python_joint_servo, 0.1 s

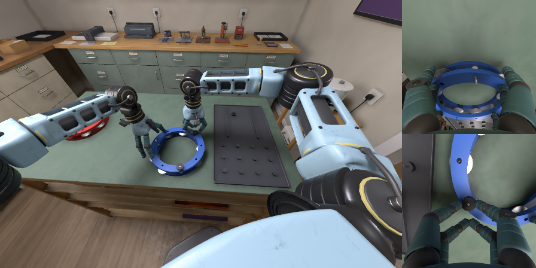R joints 100 43 -104 94 -84 81 154, 505 -193 56, 1 0 -100, 25 97 0, 19, tips 18 -18 131, 19 17 131, -19 6 127, -19 -6 127. L joints 95 9 -103 64 -68 78 14, 517 -13 47, -13 -17 -98, 79 -61 0, 112, tips 19 66 131, 19 -66 131, -19 -66 131, -19 66 131. Torso joints 681. Base. Head -26 49. Camera 121 -36 498, 59 -29 -76, -44 -90 0
right.servo_j([1.737, 0.754, -1.823, 1.643, -1.463, 1.421, 2.694])
right.gripper.move(0.019)
right.move_thumb(0.018, -0.018, 0.131)
right.move_index(0.019, 0.017, 0.131)
right.move_middle(-0.019, 0.006, 0.127)
right.move_ring(-0.019, -0.006, 0.127)
left.servo_j([1.651, 0.155, -1.795, 1.115, -1.196, 1.359, 0.239])
left.gripper.move(0.112)
left.move_thumb(0.019, 0.066, 0.131)
left.move_index(0.019, -0.066, 0.131)
left.move_middle(-0.019, -0.066, 0.131)
left.move_ring(-0.019, 0.066, 0.131)
torso.move(0.681)
base.move(0.000, 0.000, 0.000)
head.move(-0.460, 0.856)

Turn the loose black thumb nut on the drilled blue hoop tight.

right.servo_j([1.738, 0.749, -1.821, 1.633, -1.457, 1.426, 2.695])
right.gripper.move(0.025)
right.move_thumb(0.018, -0.022, 0.131)
right.move_index(0.019, 0.021, 0.131)
right.move_middle(-0.019, 0.010, 0.127)
right.move_ring(-0.019, -0.010, 0.127)
left.servo_j([1.640, 0.149, -1.809, 1.116, -1.211, 1.341, 0.252])
left.move_middle(-0.019, -0.050, 0.137)
left.move_ring(-0.019, 0.053, 0.135)
